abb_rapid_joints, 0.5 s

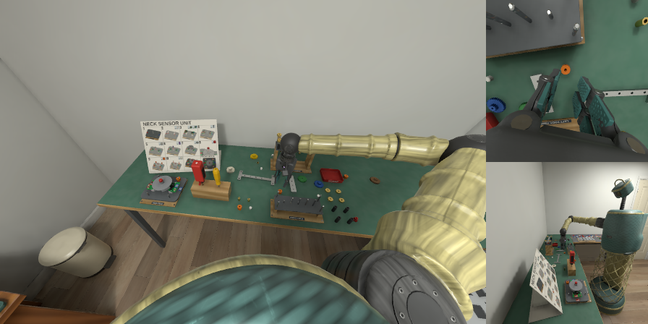R joints 107 83 58 127 -97 -78 100, 527 -435 86, -1 0 -100, 83 56 -1, 34. Torso joints 671. Base. Head -24 44. Camera 125 -35 724, 66 -30 -69, -41 -91 0
MoveAbsJ [107.2,82.5,58.4,126.6,-96.6,-77.5,100.1], vmax, fine, tool0;
g_MoveTo 33.5;
Set_torso [671.3];
Set_base [0.0,0.0,0.0];
Set_head [-24.4,43.9];

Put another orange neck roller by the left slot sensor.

MoveAbsJ [105.0,82.6,55.8,125.9,-99.7,-73.7,100.6], vmax, fine, tool0;
Set_base [-0.2,0.0,0.0];
